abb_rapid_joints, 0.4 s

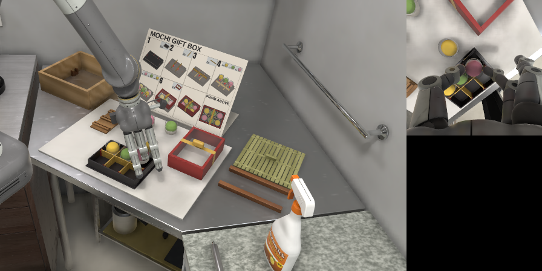R joints -19 33 -45 131 43 24 64, 464 -184 93, 12 -16 -98, -69 -72 3, 40, tips 0 -33 176, 30 95 176, 0 30 178, -30 108 170. Torso joints 844. Camera -260 -666 845, 73 29 -62, 45 -88 12
MoveAbsJ [-19.4,32.8,-44.5,131.1,43.3,24.1,63.5], vmax, fine, tool0;
g_MoveTo 40.2;
Set_thumb [0.0,-33.1,175.7];
Set_index [30.3,94.9,176.5];
Set_middle [0.0,30.4,177.8];
Set_ring [-30.3,108.1,170.2];
Set_torso [844.3];

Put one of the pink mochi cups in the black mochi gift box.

MoveAbsJ [-13.7,34.8,-37.8,131.1,49.7,19.4,59.8], vmax, fine, tool0;
g_MoveTo 25.2;
Set_thumb [0.0,-25.6,174.0];
Set_index [30.3,94.7,176.6];
Set_middle [0.0,19.0,175.1];
Set_ring [-30.3,108.3,170.4];
